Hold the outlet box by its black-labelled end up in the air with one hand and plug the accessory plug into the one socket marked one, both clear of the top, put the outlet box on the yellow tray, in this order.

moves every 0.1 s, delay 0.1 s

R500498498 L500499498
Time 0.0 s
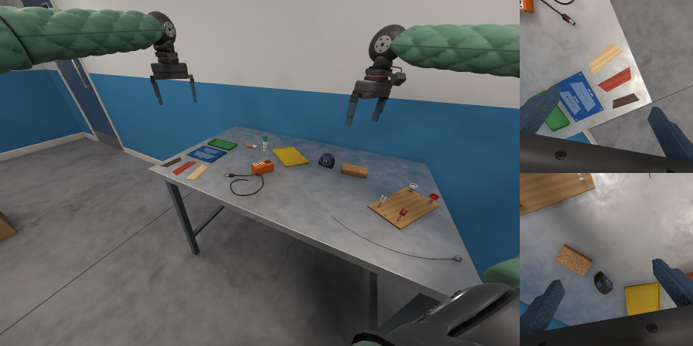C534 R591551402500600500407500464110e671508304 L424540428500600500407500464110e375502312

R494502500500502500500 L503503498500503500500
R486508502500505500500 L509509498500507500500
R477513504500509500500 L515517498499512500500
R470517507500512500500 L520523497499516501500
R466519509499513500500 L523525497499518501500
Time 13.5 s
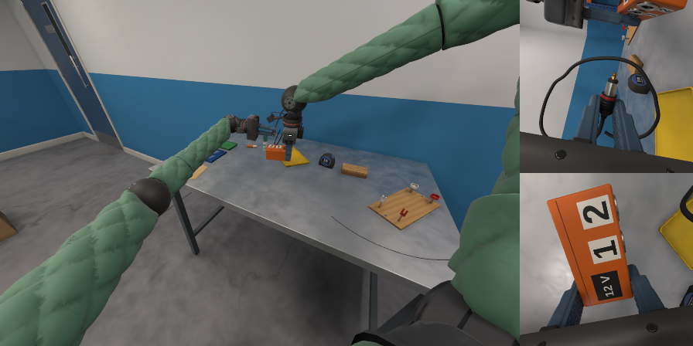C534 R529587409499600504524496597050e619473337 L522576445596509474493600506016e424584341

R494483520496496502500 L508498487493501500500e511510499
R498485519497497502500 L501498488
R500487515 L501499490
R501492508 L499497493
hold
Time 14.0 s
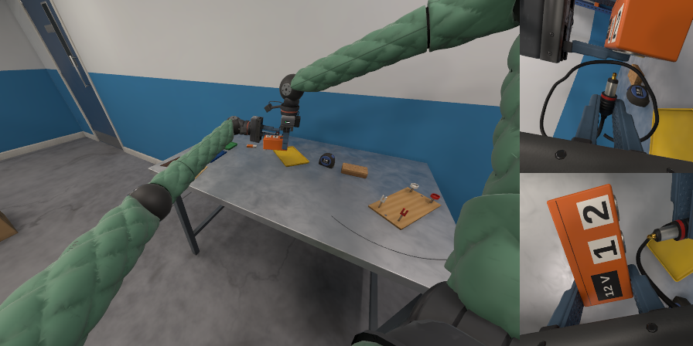C534 R528580418497600500520501598050e619476340 L524576440596507473493600500016e422589339

R500497499500500500500
hold
hold
hold
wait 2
L498498494
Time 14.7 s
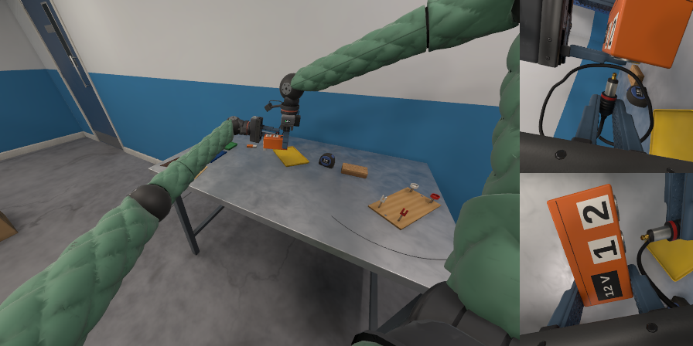C534 R528580418497600499520501598050e619476340 L524576440596507473493600500016e422589339

L497498490499500500500
L497499489
L498498488
L498498488
L497498488
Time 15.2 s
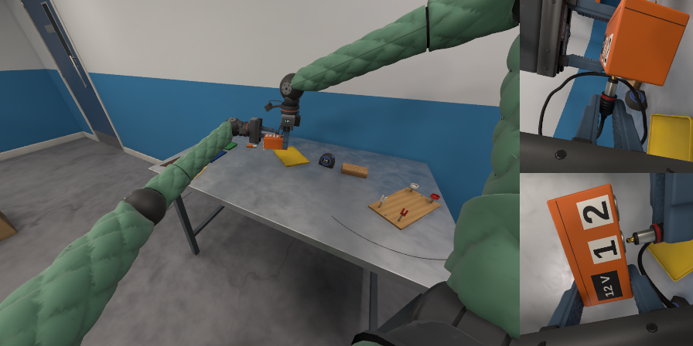C534 R529580418497600499520501598050e619476340 L523576436596507473493600499016e416593337

L498498488
L498498488
L498498488
L498498490
L498497490
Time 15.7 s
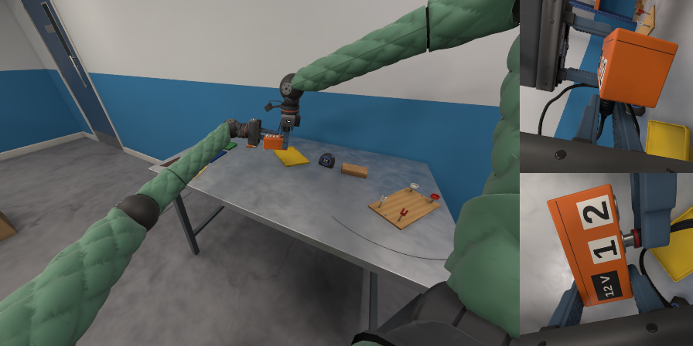C534 R528580418497600499518502598050e619477340 L522576431596507474493600499016e411597335

L499497489
L499498489
L499498491
hold
hold
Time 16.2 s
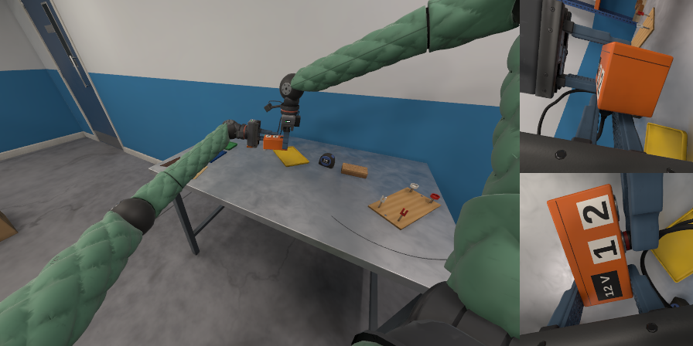C534 R528580417497600498517502598050e619477340 L521576429596507474493600499016e409598334

L501497497e509495503
L501497501e513492505
L501498503
L501498503
L500498502
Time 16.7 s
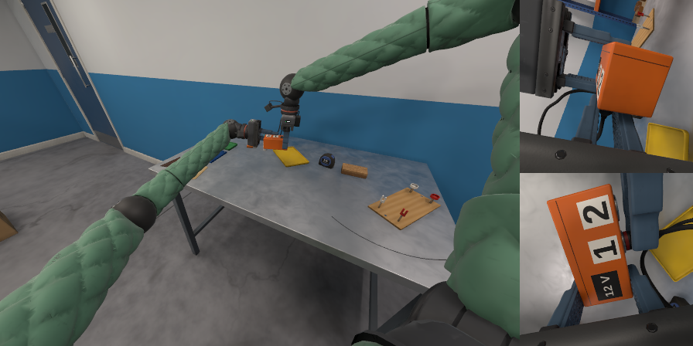C534 R529581418497600499520501598050e619477340 L522576430596507472493600499016e411596335

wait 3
R499498497
hold
hold
L499498498500500500500
hold
